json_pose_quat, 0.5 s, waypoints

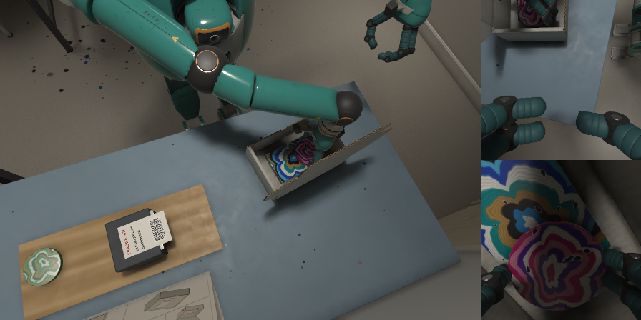R 485 156 35, -1 -1 -100, -86 51 1, 82, tips 0 -54 145, 12 45 147, -12 45 146. L 378 351 234, 14 -24 -96, -99 -2 -14, 24, tips 0 21 130, 12 -20 131, -12 -20 130. Base. Camera 644 -191 742, -29 19 -94, 44 90 4
{"right": {"position": [0.485, 0.156, 0.035], "rotation": [0.007, 0.496, -0.869, 0.000], "gripper": 0.082, "thumb": [0.000, -0.054, 0.145], "index": [0.012, 0.045, 0.147], "middle": [-0.012, 0.045, 0.146]}, "left": {"position": [0.378, 0.351, 0.234], "rotation": [0.035, 0.701, -0.699, 0.137], "gripper": 0.024, "thumb": [0.000, 0.021, 0.130], "index": [0.012, -0.020, 0.131], "middle": [-0.012, -0.020, 0.130]}, "base": [0.000, 0.000, 0.000]}

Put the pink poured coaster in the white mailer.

{"right": {"position": [0.485, 0.156, 0.034], "rotation": [0.006, 0.496, -0.869, 0.002], "gripper": 0.093, "thumb": [0.000, -0.055, 0.145], "index": [0.012, 0.056, 0.146], "middle": [-0.012, 0.053, 0.146]}, "left": {"index": [0.012, -0.020, 0.130], "middle": [-0.012, -0.020, 0.131]}}
